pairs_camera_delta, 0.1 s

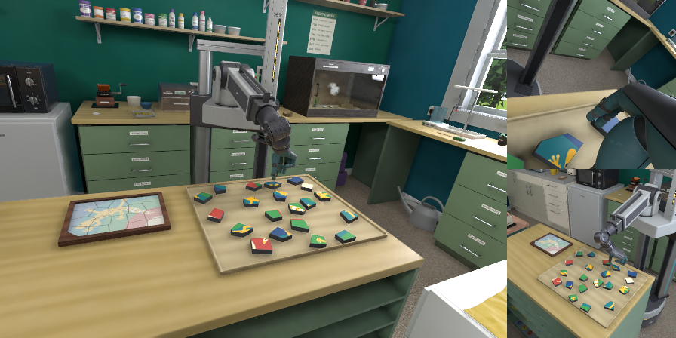R 97 18 1090, -11 92 38, 47 -29 83, 64, tips 15 8 122, 23 87 123, 6 87 123, -9 31 78, -18 32 70. Base. Camera 490, 9 -92 -38

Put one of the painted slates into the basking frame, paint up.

position x=+0 y=+5 z=+4 rotation rx=+0.1 ry=+0.2 rz=-0.2 grip=-1 thumb thumb_x=+0 thumb_y=+0 thumb_z=+0 middle middle_x=+0 middle_y=+0 middle_z=+0 ring ring_x=+0 ring_y=+0 ring_z=-1 little little_x=+0 little_y=+1 little_z=+0 | base forward=+0 left=+0 turn_left=+0.0
